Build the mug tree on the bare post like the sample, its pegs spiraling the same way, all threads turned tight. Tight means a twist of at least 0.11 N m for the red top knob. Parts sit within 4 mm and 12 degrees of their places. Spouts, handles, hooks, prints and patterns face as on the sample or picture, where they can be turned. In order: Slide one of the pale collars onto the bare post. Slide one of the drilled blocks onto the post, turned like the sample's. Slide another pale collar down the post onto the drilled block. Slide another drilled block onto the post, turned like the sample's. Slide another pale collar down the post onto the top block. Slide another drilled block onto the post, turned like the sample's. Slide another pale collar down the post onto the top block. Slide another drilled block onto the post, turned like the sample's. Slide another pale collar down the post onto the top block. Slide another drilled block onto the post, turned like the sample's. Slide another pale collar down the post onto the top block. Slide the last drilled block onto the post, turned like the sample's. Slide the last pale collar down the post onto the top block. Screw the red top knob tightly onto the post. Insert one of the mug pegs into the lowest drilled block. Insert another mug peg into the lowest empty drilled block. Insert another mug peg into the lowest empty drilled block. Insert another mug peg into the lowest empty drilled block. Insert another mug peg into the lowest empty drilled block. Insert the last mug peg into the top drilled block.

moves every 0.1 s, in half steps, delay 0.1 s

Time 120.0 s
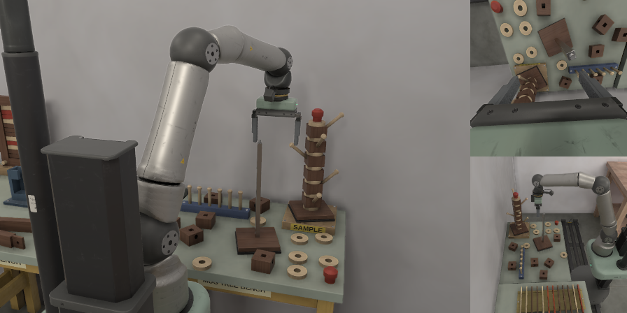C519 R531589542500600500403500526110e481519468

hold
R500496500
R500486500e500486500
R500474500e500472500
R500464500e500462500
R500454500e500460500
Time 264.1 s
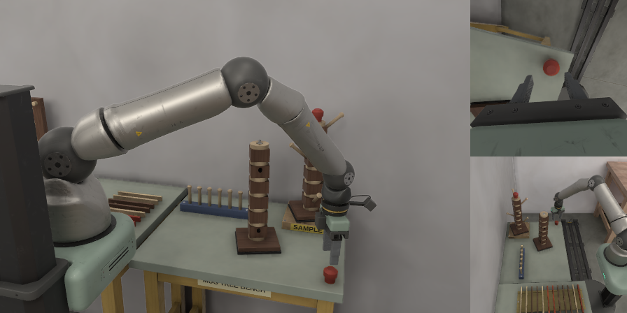C519 R565653487499600500506500400057e505532456

R503514497
hold
hold
R500500500
R500502500
R500514500
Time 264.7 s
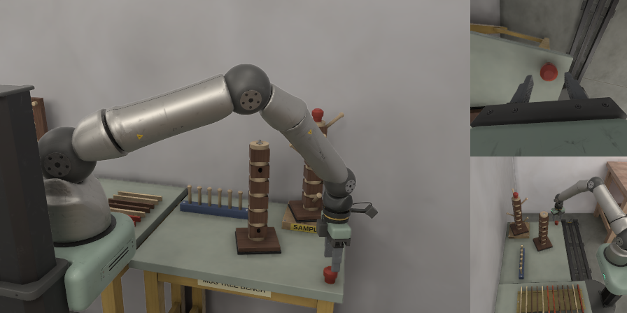C519 R566655487500600500506500400057e507535456

R500526500
R500536500
R500538500
R500528500
R500516500499498499460
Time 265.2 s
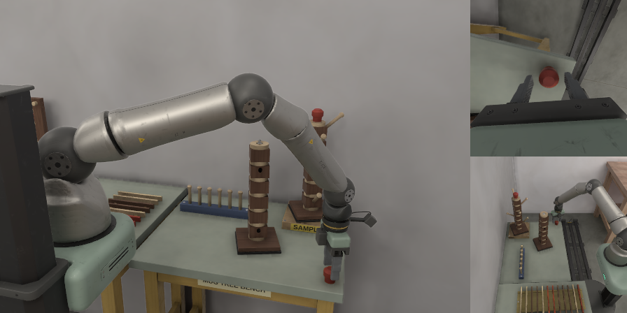C519 R566663487500600500506500400057e508541457

R500508500499498499460
R499504501500500500460
R499504501500500500490
R499504501500500500490
R499504501500500500490
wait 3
R499490501
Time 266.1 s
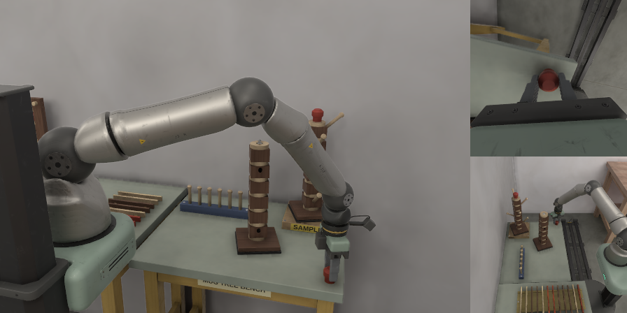C519 R566665487500600500506500400035e509542458

R497474503
R495444506
R486420512
R474408525501498501500
R463408534
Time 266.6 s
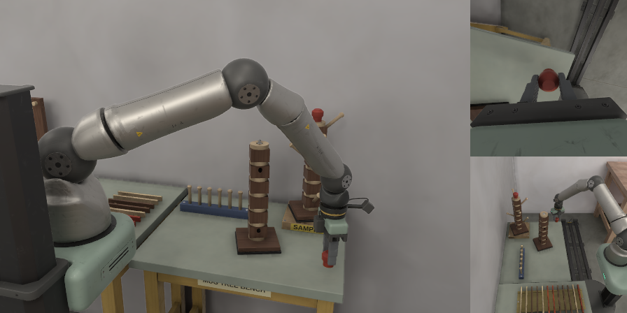C519 R564651489501600500507500400035e506533457

R460408540500496500500
R459408541
R458410542499498501500
R458410542499496501500
R459410541
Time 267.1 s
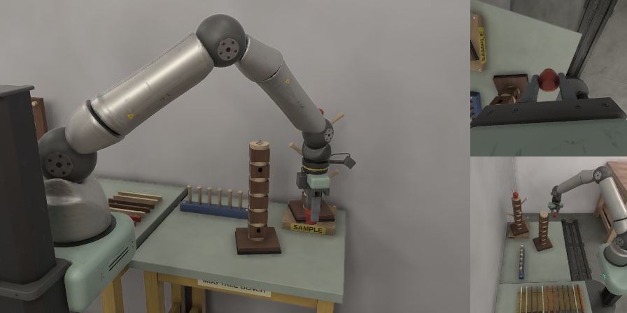C519 R552625500500600500510500400035e494512459

R456410541501496501500
R456412541501496501500
R458412542500496500500
R456414547499494501500
R452416551499492501500
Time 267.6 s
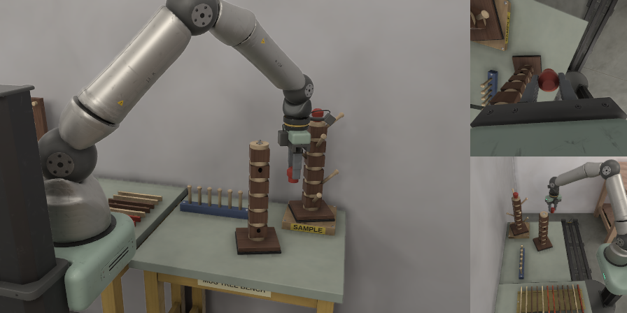C519 R540600512501600500513500401035e481498461

R451420553500490500500
R448426556501488501500
R447434560500486500500
R447442560500484500500
R455458551500486500500
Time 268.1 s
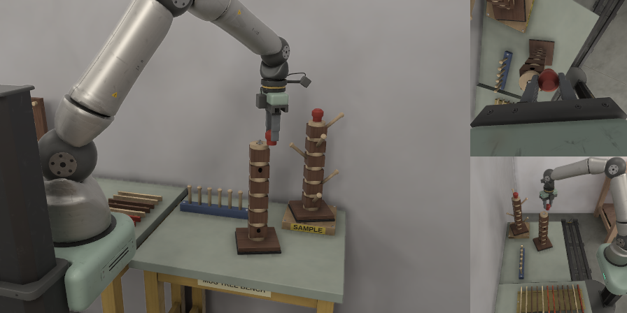C519 R526579528501600500525500403035e469489465

R469480536501490501500
R482502522501494501500
R492518509
R497516503
hold
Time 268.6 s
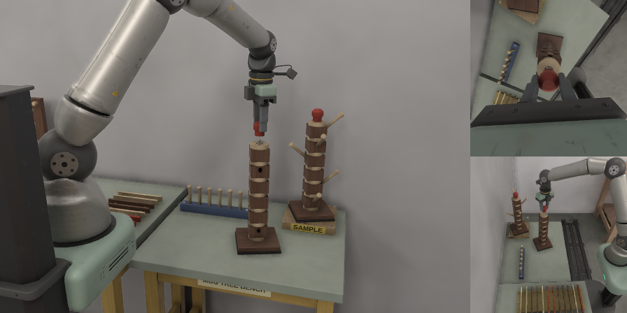C519 R519578535500600501531501405035e466488468

hold
R500500500499486499500
R501500501497474500500
R501500499499472501500
R501500499500474500500
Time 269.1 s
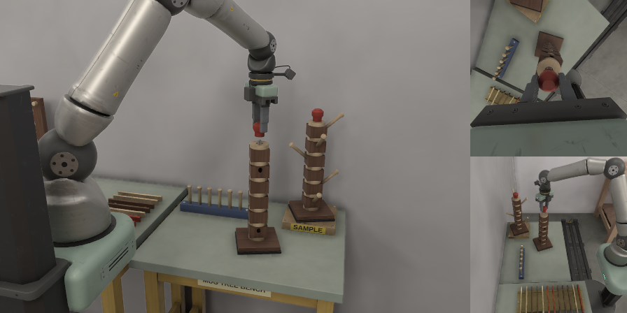C519 R519578535500600500543500410035e467489468

R500500500500478500500
R499500501500478500500
R500500500500480500500
R500500500500484500500
R500500500500486500500
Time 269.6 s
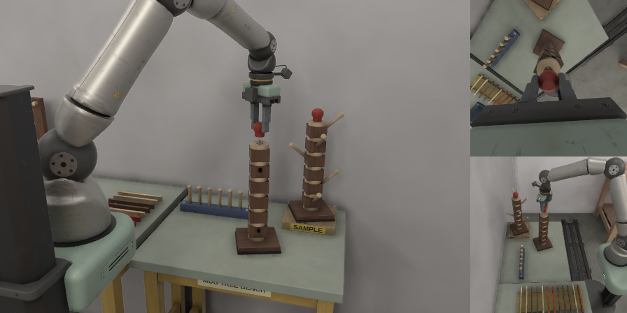C519 R519578535500600500561500421035e468489467

R500500500500488500500
R500504500500492500500
R500510500
R500512500
R500512500
